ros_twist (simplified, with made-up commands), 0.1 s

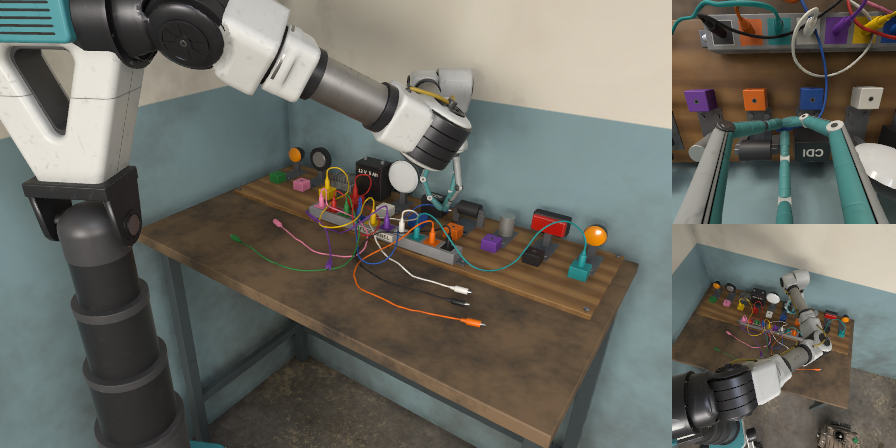R 519 -576 64, 0 0 -100, 87 49 0, 5, tips 0 -7 197, 6 -1 197, -11 8 199. Base. Camera -655 -488 608, 88 13 -46, 14 -99 -1

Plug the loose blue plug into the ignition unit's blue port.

twist: {linear: {x: -0.004, y: 0.012, z: 0.051}, angular: {x: 0.00, y: 0.00, z: 0.00}}
gripper: {position: 0.000}
thumb: {thumb_x: 0.000, thumb_y: 0.000, thumb_z: 0.000}
index: {index_x: 0.000, index_y: 0.000, index_z: 0.000}
middle: {middle_x: 0.000, middle_y: 0.000, middle_z: 0.000}
cmd_vel: {linear: {x: 0.000, y: 0.000}, angular: {z: 0.00}}
